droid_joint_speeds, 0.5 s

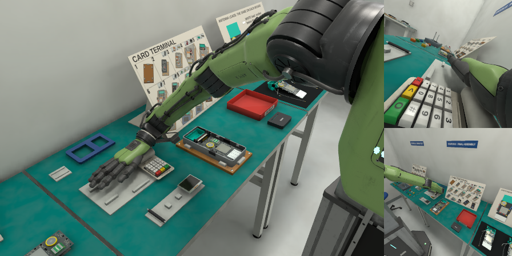R joints -36 54 41 63 57, 196 -569 799, 41 20 -89, 90 7 43, 28, tips 55 104 74, 26 140 101, 5 153 102, -18 144 97. Torso joints 768. Base. Camera 455 33 1443, -53 -63 -57, -76 65 0

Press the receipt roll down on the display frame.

[0.10, -0.07, -0.13, 0.19, -0.03, 0.71, 0.000, 0.000, 0.000, 0.000, 0.000, 0.000, 0.000, 0.000, 0.000, 0.000, 0.000, 0.000, 0.021, 0.000, 0.000, 0.002]
